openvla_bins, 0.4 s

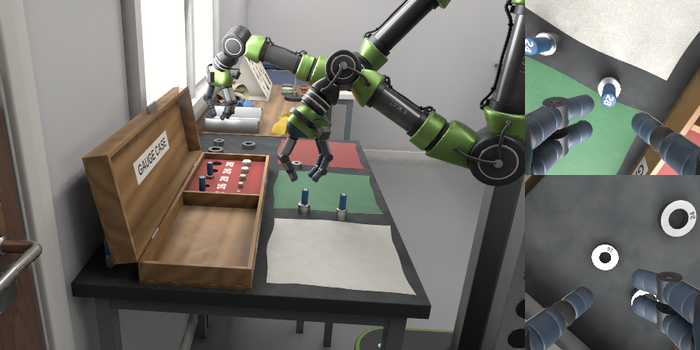R -135 -195 1460, -3 93 36, 79 24 -56, 30, tips 0 -24 146, 12 23 147, -12 23 147. L 92 -3 1024, -3 93 36, -96 8 -28, 30, tips 0 24 145, 12 -23 147, -12 -23 147. Base. Camera 464, 3 -93 -36

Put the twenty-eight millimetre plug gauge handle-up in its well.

127 127 132 127 131 128 59 128 128 128 128 128 128 128 128 128 128 129 128 128 128 128 61 128 128 128 128 128 128 128 128 128 128 128 128
